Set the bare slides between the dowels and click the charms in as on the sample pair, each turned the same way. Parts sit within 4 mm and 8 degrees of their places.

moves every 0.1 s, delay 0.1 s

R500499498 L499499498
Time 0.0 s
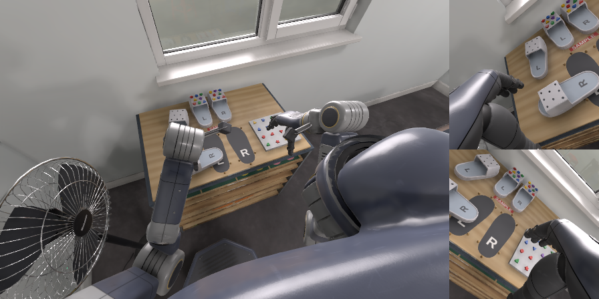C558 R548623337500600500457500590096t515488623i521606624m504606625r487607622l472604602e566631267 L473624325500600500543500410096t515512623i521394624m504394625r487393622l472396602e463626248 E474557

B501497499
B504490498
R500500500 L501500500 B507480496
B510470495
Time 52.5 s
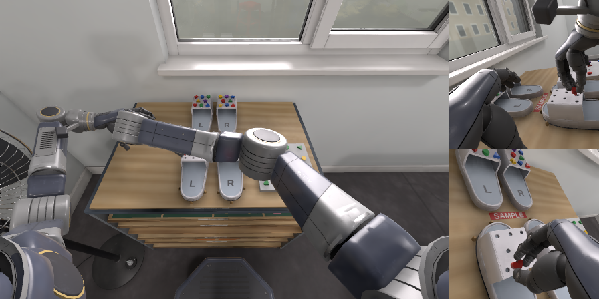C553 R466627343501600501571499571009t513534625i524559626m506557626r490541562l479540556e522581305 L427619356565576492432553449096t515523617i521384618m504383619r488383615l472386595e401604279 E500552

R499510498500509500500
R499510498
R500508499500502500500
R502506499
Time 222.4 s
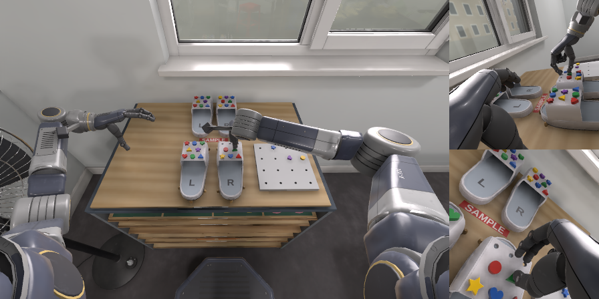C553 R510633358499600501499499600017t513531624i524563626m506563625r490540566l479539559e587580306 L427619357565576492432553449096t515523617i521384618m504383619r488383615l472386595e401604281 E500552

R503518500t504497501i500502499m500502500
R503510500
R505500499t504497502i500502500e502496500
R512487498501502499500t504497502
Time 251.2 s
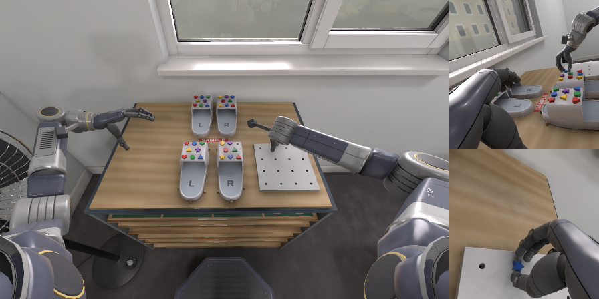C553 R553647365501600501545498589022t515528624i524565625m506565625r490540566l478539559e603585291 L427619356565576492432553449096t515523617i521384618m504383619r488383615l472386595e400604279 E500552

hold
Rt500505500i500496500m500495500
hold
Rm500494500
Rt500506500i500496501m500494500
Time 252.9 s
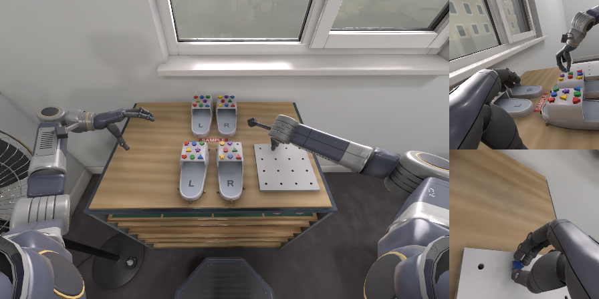C553 R553646364501600501545499589011t515532625i524559626m507558626r490541562l479540556e603585291 L427619356565576492432553449096t515523617i521384618m504383619r488383615l472386595e400604279 E500552

hold
R501494499e500493503
R501488499
R500482499500499500500
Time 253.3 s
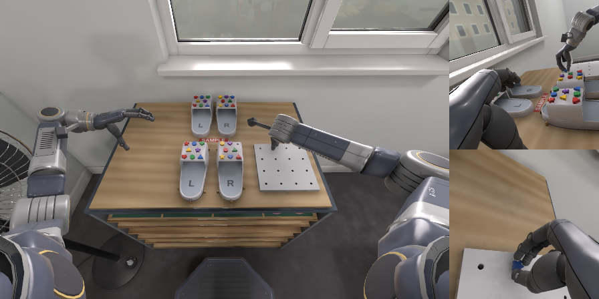C553 R553644364501600501545498589011t515532625i524559626m507558626r490541562l479540556e603583292 L427619356565576492432553449096t515523617i521384618m504383619r488383615l472386595e400604279 E500552

R499476499500497500500
R495468499500492500500
R488463498500488500500e505480502
R475469496500486500500e497482508
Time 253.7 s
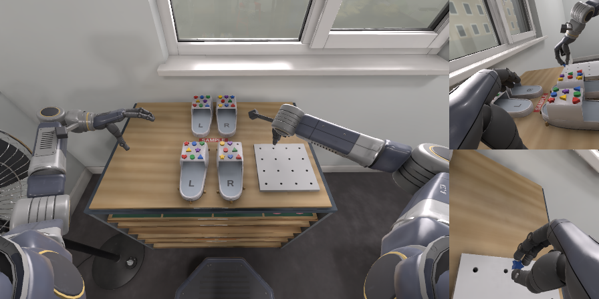C553 R552634364501600501539498592011t515532625i524559626m507558626r490541562l479540556e605579292 L427619356565576492432553449096t515523617i521384618m504383619r488383615l472386595e400604279 E500552

R463479494500486500500e489489513
R455489493500486500500e483496516
R453496493500486500500e480499517
R454499494500486501500e479500516
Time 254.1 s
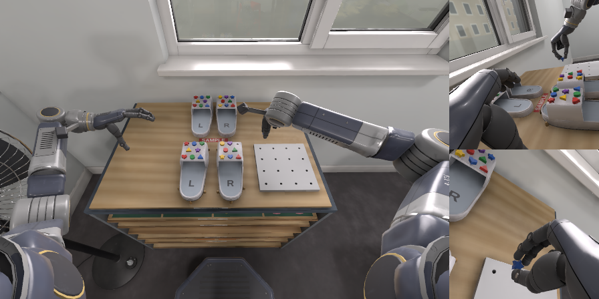C553 R537625363501600502519498598011t515532625i524559626m507558626r490541562l479540556e601573297 L427619356565576492432553449096t515523617i521384618m504383619r488383615l472386595e401604279 E500552

R458500494500487501500e480501514
R466501494500491500500e479502513
R475504495500496500500e483503510
R484506497
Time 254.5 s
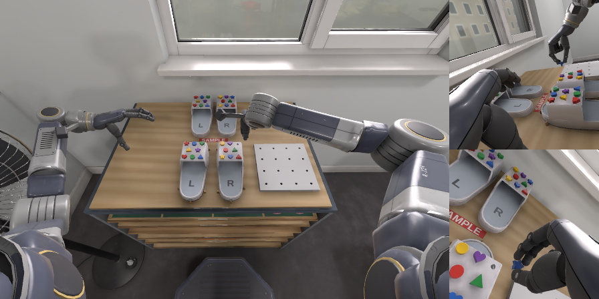C553 R519625360501600501501499600011t515532625i524559626m507558626r490541562l479540556e592573303 L427619356565576492432553449096t515523617i521384618m504383619r488383615l472386595e401604279 E500552

R492508498
R497505499
hold
hold
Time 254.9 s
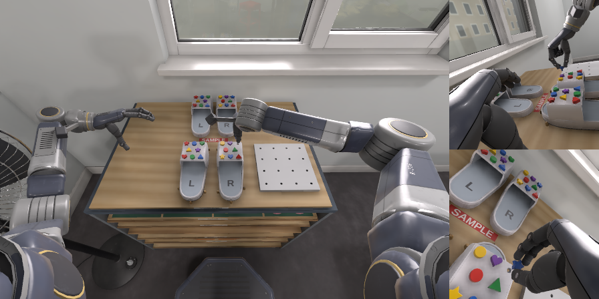C553 R514627360500600501500499600011t515532625i524559626m507558626r490541562l479540556e589575305 L427619356565576492432553449096t515523617i521384618m504383619r488383615l472386595e401604279 E500552

hold
R503505498500499500500
R504511497
R503511497
R501507498
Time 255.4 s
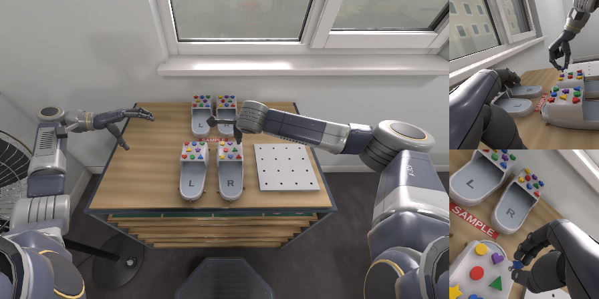C553 R515630359501600501500499600011t515532625i524559626m507558626r490541562l479540556e589576304 L427619356565576492432553449096t515523617i521384618m504383619r488383615l472386595e401604279 E500552

R500506499
R500506499
R501504499t499507498m500495498
hold
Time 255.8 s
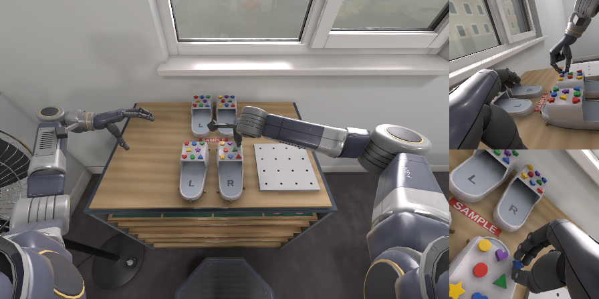C553 R515633359500600501499499600011t515532625i524559626m507558626r490541562l479540556e589578304 L427619356565576492432553449096t515523617i521384618m504383619r488383615l472386595e401604279 E500552

hold
Rt500503499i500498499m500498499
Rt501500500i500501500m499500500
Rt500499500i500502500m500502500
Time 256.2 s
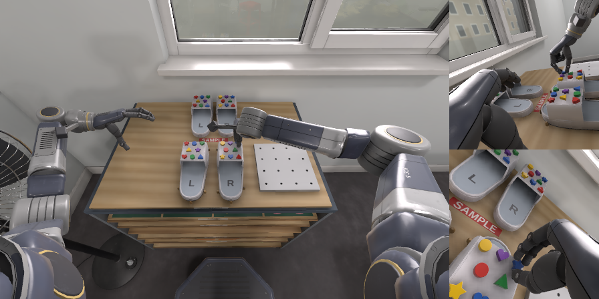C553 R515633359500600501499499600011t515532625i524559626m507558626r490541562l479540556e589578304 L427619356565576492432553449096t515523617i521384618m504383619r488383615l472386595e401604279 E500552

Rt500497500i500503500m500503500
Rt500496500i500504500m500504500
Rt500494500i500506500m500507500r500500501l500500501
Rt500497500i499504500m500505500r500500502
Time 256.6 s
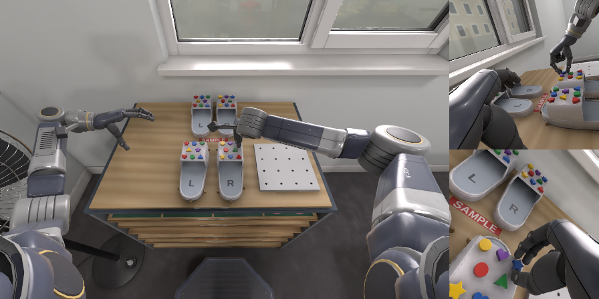C553 R515633359501600501500499600017t515529625i524562626m507561626r490541562l479540556e589578304 L427619356565576492432553449096t515523617i521384618m504383619r488383615l472386595e401604279 E500552

Rt500500499l500499502
Rr500500502l501499502
Rr500500502l500500501
Rl500500501
Rl500500501
hold
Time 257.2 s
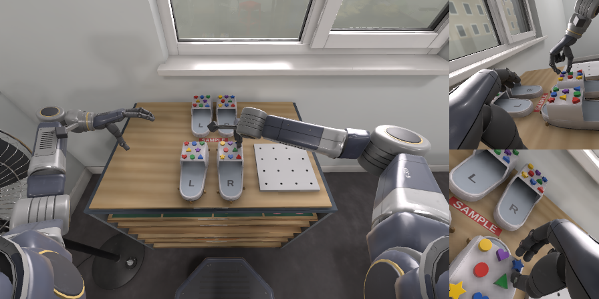C553 R515633359500600501499499600023t515528624i523566626m507566626r490540566l478539559e589578304 L427619356565576492432553449096t515523617i521384618m504383619r488383615l472386595e401604279 E500552

hold
R501493499e501494501
R501487501e500491502
R500490510e495494504
R499499518e492498505
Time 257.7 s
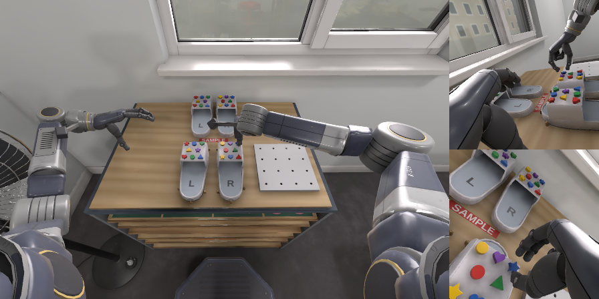C553 R515631360500600501500499600023t515528624i523566626m507566626r490540566l478539560e589576304 L427619356565576492432553449096t515523617i521384618m504383619r488383615l472386595e401604279 E500552

R499507514500500501500
R500512505
R501513499
R502516498t500501500
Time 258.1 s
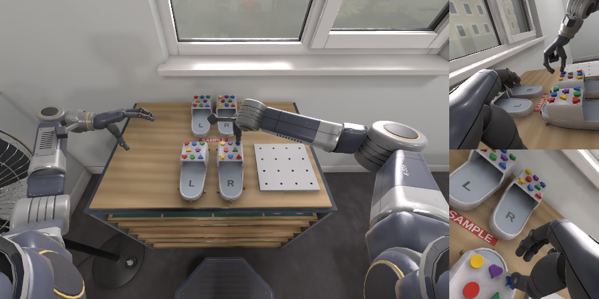C553 R514632365499600501499499600023t515527624i523566626m507566626r490540566l478539560e587577306 L427619356565576492432553449096t515523617i521384618m504383619r488383615l472386595e401604279 E500552

R502517499
hold
R502516500
hold
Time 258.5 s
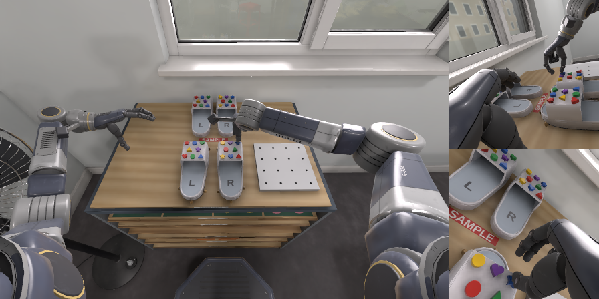C553 R514633366499600501499499600022t514528623i523566626m507566626r490540566l478539560e587578307 L427619357565576492432553449096t515523617i521384618m504383619r488383615l472386595e401604281 E500552

R503515499t502495502i500505500m500505500
R503507499t502484502i500513500m500513500
R503496498t503481502i500513500m500513500
R503479496t502479501e504487501
